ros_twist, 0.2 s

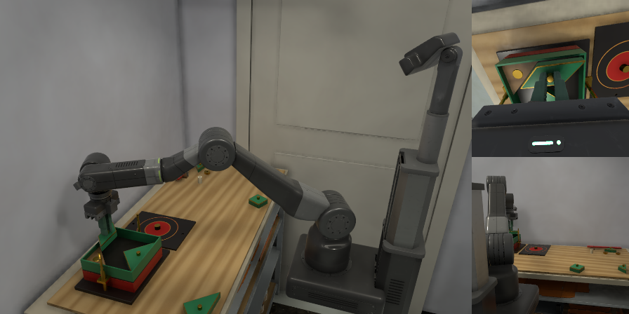R 741 236 147, 0 0 -100, -3 -100 0, 11. Base. Camera 19 1073 896, 29 -85 -43, -95 -32 0

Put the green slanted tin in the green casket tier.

twist: {linear: {x: -0.003, y: -0.006, z: -0.001}, angular: {x: 0.00, y: 0.00, z: 0.00}}
gripper: {position: 0.000}
cmd_vel: {linear: {x: 0.000, y: 0.000}, angular: {z: 0.00}}
